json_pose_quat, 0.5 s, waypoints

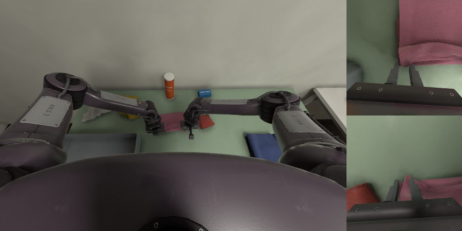R 403 -97 39, 5 0 -100, -10 100 0, 24. L 384 106 39, 6 0 -100, 10 -100 0, 24. Base. Head 0 62. Camera 121 0 783, 47 0 -88, 0 -100 0
{"right": {"position": [0.403, -0.097, 0.039], "rotation": [0.027, -0.048, 0.998, 0.000], "gripper": 0.024}, "left": {"position": [0.384, 0.106, 0.039], "rotation": [0.001, -0.998, -0.048, -0.028], "gripper": 0.024}, "base": [0.000, 0.000, 0.000], "head": [0.001, 1.082]}

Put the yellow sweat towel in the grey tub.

{"right": {"position": [0.405, -0.128, 0.056], "rotation": [0.028, -0.045, 0.999, 0.004]}, "left": {"position": [0.382, 0.141, 0.057], "rotation": [0.001, -0.999, -0.043, -0.026]}}
